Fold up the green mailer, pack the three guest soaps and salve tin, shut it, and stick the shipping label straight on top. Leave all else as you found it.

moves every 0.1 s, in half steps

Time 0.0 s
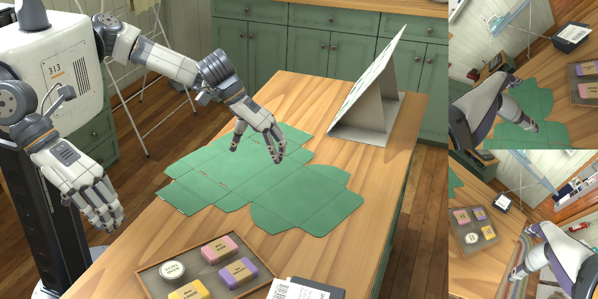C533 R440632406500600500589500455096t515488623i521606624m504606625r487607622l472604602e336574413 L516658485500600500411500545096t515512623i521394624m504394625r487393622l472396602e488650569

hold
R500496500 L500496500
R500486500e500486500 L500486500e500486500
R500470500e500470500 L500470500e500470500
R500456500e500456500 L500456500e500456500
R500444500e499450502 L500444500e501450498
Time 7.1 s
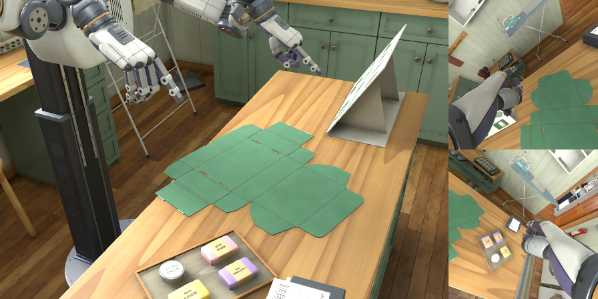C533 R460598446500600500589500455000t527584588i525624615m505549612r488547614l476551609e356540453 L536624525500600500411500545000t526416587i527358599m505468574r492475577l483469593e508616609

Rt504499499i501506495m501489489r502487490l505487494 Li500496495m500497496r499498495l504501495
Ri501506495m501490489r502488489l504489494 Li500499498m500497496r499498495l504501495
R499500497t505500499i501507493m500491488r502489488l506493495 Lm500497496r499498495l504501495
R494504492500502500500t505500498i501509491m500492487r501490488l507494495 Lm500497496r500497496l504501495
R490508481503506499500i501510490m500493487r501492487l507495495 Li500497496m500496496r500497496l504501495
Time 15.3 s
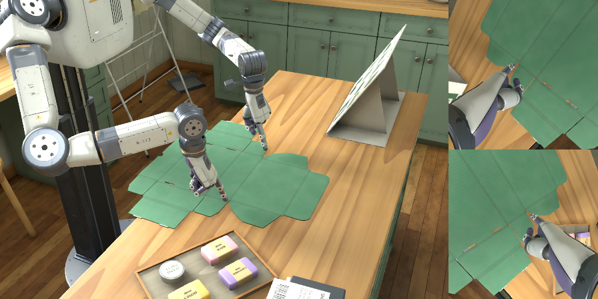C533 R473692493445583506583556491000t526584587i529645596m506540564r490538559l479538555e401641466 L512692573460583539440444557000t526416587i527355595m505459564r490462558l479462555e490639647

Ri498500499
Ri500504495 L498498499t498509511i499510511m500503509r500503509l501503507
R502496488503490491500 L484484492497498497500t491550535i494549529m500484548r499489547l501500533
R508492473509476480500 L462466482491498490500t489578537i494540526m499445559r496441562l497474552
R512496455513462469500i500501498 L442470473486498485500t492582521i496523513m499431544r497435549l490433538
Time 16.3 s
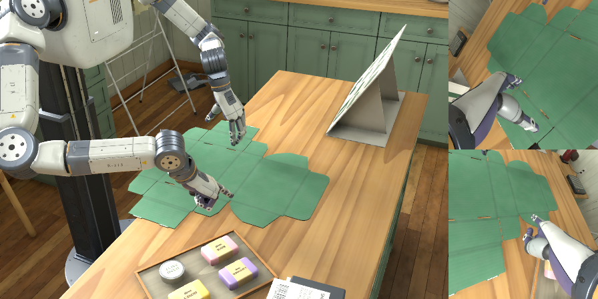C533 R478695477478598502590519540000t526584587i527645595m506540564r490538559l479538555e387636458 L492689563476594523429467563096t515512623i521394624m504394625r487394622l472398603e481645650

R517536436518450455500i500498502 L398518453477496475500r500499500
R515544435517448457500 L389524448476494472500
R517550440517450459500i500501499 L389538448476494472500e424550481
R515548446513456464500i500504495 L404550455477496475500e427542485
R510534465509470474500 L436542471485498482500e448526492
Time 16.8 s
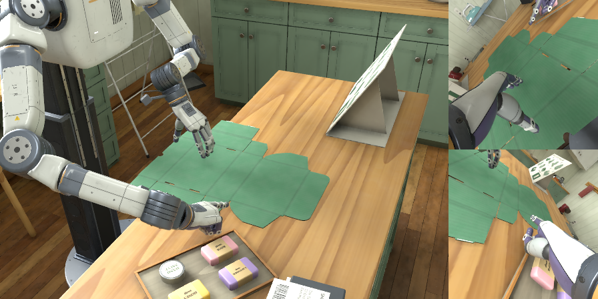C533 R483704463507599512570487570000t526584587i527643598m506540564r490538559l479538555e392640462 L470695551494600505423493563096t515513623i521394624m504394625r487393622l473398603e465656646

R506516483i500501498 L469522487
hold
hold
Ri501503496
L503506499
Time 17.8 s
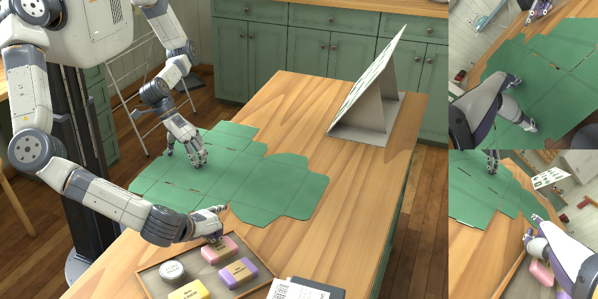C533 R484707460513598516561479576000t526584587i527645595m506540564r490538559l479538555e396640463 L464704548504600498422505563096t515513623i521394624m504393625r487393622l473398603e460658647

L494510504489500477500
L494510504487500476500t500499500
L494510504488500474500e485502514
L495510502488500474500
L497510503489500477500m500501500
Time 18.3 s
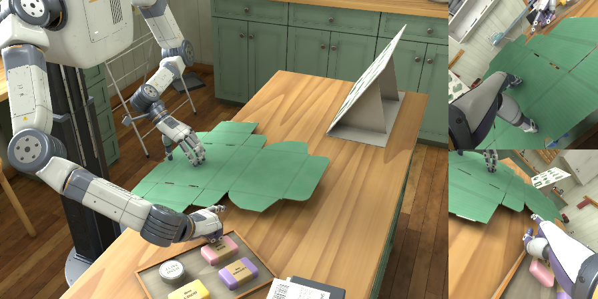C533 R484707461513598516561479576000t526584587i527644596m506540564r490538559l479538555e396640463 L463705548524596488425526561096t515513623i521394624m504393625r487393622l473398603e455659650

R500500500
Lt501499501
hold
hold
R520500533500498500500 Lt501498500m500502501
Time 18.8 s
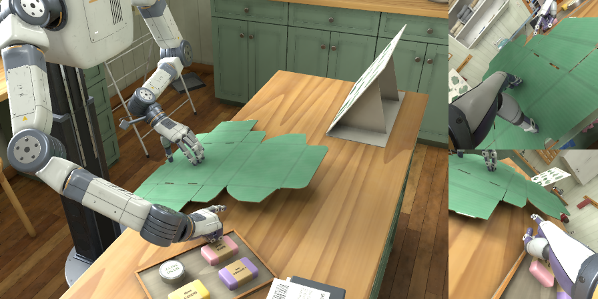C533 R484707461513598516561479576000t526584587i527644597m506540564r490538559l479538555e395640463 L463705548529594485427532560096t515513623i521394624m504393625r487393622l472397603e454659651

R538500565
R549500588
R548502585500498500500 L502504501
R539500569 L503502499504500508500
R529498551500498500500i499500499 L505502498509500516500t501498501
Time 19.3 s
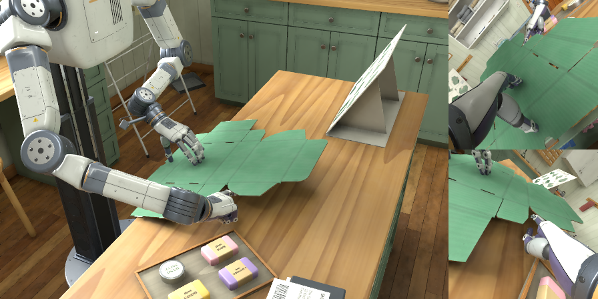C533 R493707476513598516560479577000t526584587i527643597m506540564r490538559l479538555e400644468 L463705548529594485427532560096t516512623i521394624m504392625r487393622l472397603e454659651

R515496529i499501499 L508502496516500527500t501498501m501504501
R508498513i500502498 L508504496518500532500t500499500
R505496504i501504496 L508506496521500535500
R502496505i502505494 L507508498521500535500t499502500m502506502e531498473
R497488509500496500500i503505493 L506510500521500535500m503506503
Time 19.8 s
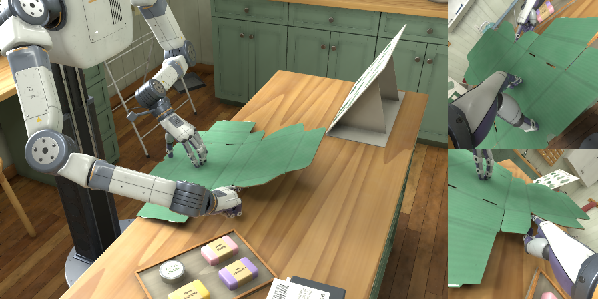C533 R495707482513598516560480578000t526584587i526643597m506540564r490538559l479538555e401644469 L464703548508600497422508562096t516510623i521394624m503391624r487393622l472397603e458659647

R486482514500490500500i503504493 L504514499518502532500t499502500
R470470523500480500500i504504493 L499516502515502524500m503507503
R456464535499474502500
R443464541497470503500i502504494 L492518504m504508503
R438470544492470504500t500500499i501504495e462484476 Lm505509504
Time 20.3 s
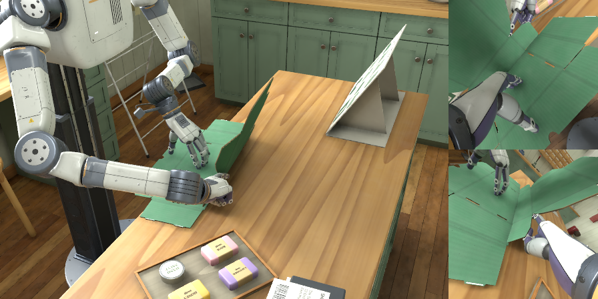C533 R489702486510598516550481585000t526584587i528644595m506540564r490538559l479538555e396643466 L465702547497600503421496562096t515512623i521394624m502391624r487393622l472397603e461659644

R434478536482478508500i500499502 L494518504506502508500
R437484528474490512500t502498498i500496507 L495520502504502508500m504508503
R443488522469498516500t502496501i502495507 L492522504502502505500
R450492520466502518500t501494502i504494508 L492526504502502505500
R457498519466502518500t499500500i509493508 L492526506502502505500
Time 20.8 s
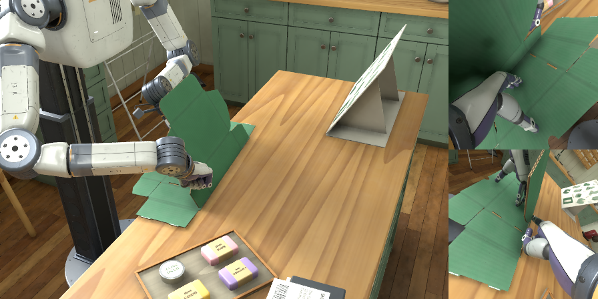C533 R473696494499600496542504591000t528580587i525643599m506540564r490538559l479538555e388638460 L465703547499600501421499562096t515512623i521394624m505395625r487393622l472397603e461659645

R465502515467502516500t498503499i510501497 L494526504504502506500
R478504509477502511500t498505499i511504494 Lm502506503
Ri512504494 L495524502506502508500
Rt499501501i514503494 Lm502505503
Ri514503494
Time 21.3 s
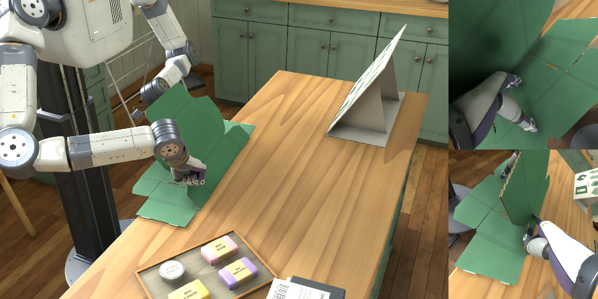C533 R469695495492598482545520587000t525584587i525646594m506540564r490538559l479538555e387637459 L465703547502600498421503562096t515512623i521394624m504395625r487393622l472397603e460659646

Ri514503493
Ri514503493 Lm502504503
R496506505i513503493
R499506504499492502500
R509508499510490497500i512501495 Lm502503502
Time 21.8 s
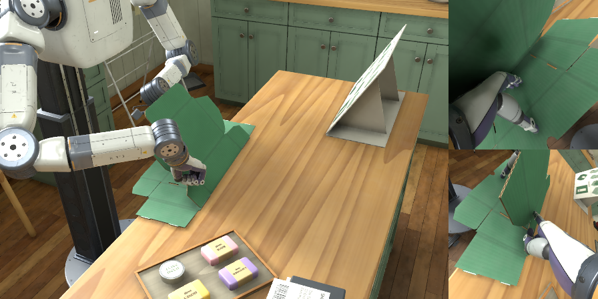C533 R469696495492598482545520587000t525584587i530651586m506540564r490538559l479538555e387637459 L465703547502600498422503562096t515512623i521394624m504395626r487393622l472397603e460659646

R522508491520490492500i509497503
R533508484528490487500i504492511
R539508480529492485500i496489515
R548512473529498485500i488489514
R556516469528502487500i486488513
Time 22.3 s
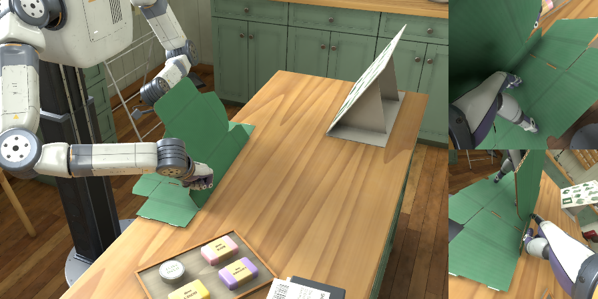C533 R476697493502600502541497591000t525584587i529642598m506540564r490538559l479538555e389639461 L465703547502600499422502562096t515512623i521394624m504394625r487393622l472397603e460659646

R560520456526508488500i486490509 Lm502503502
R555520441519510490500t501500500i493498502
R533520418510510495500t503499498i504506494
R506518405501506498500t501500500i509509492
R477524403495504502500t499500500i508507493
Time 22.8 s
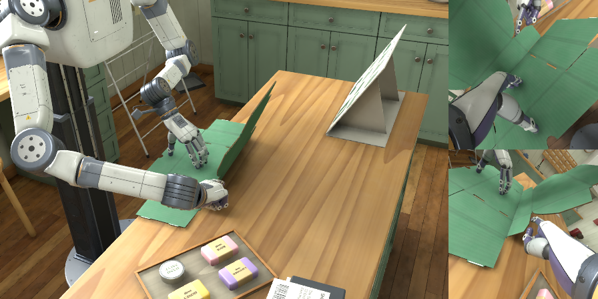C533 R485701478509598515546482587000t527583586i523640601m506540564r490538559l479538555e397640464 L465703547502600498422502562096t515512623i521394624m504394625r487393622l472397603e460659646

R463528413492502504500
R471522443 Lm502502502
R488512474
hold
hold
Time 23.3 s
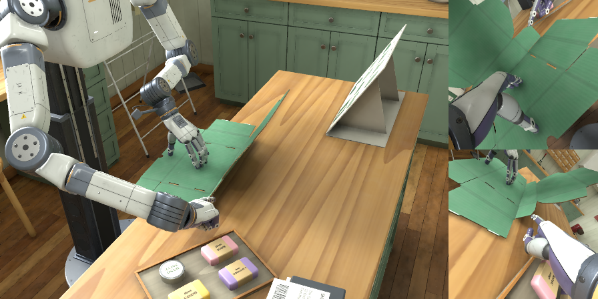C533 R480705466507599512547486587000t525583587i526644597m506540564r490538559l479538555e395639462 L465703547502600499422502562096t515512623i521394624m504394625r487393622l472397603e460659646

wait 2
R503504497
hold
R505504498
hold
Lm502502502
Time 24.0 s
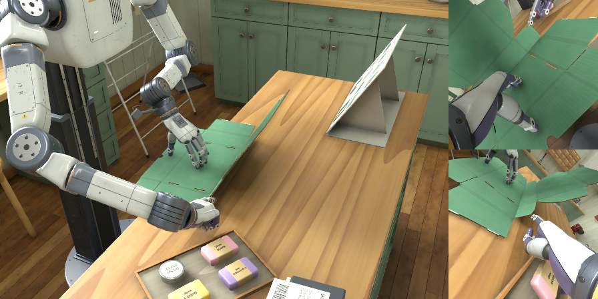C533 R480705466507599512547486587000t525583587i526644597m506540564r490538559l479538555e396639462 L465703547502600499422502562096t515512623i521394624m504394625r487393622l472397603e460659646

hold
R504502501500498500500
R514502515495490502500
R519502530490484505500 Lm502501501
R501494534492486506500
R471488528i501500500e461494484
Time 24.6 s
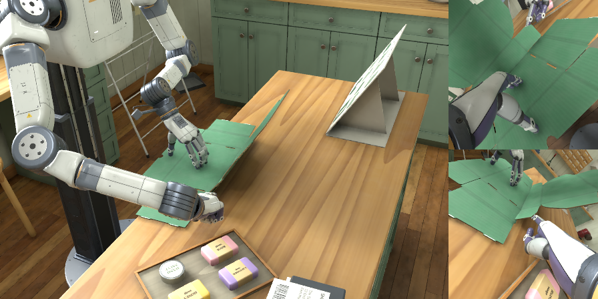C533 R481704471504600507541492591000t525583587i526644597m506540564r490538559l479538555e398638463 L465703548501600499422502562096t515512623i521394624m504394625r487393622l472397603e460659646

R450490527
R451494536i503499500 Lm502501502
R460502545i503500498
R471508551i504501497 Lm503502503
R482512557i504503497
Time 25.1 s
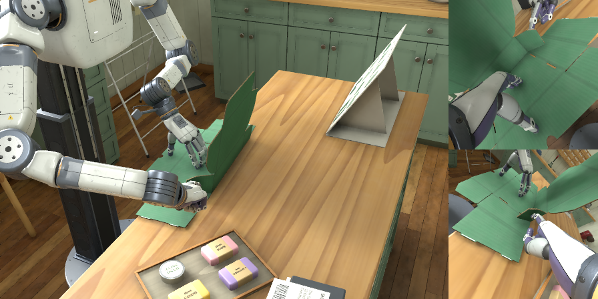C533 R471703481504600508541491591000t525583587i528643596m506540564r490538559l479538555e385638460 L465703548501600499422502562096t515512623i521394624m504394625r487393622l472397603e460659646

R494514559i503501500
R511510557i501497504
R527510554i498497505
R543510545i496497504
R549512536i494499501
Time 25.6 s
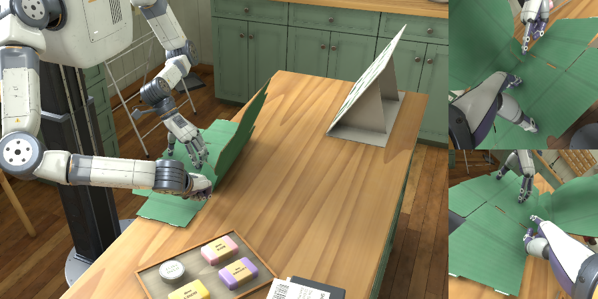C533 R476706494504600508540491591000t525583587i527641600m506540564r490538559l479538555e387642464 L465703548502600499422502562096t515512623i521394624m504393625r487393622l472397603e460659646

R535512521i494502498
R516506508i496505494
Ri499507491
Ri504505493
Ri508504494
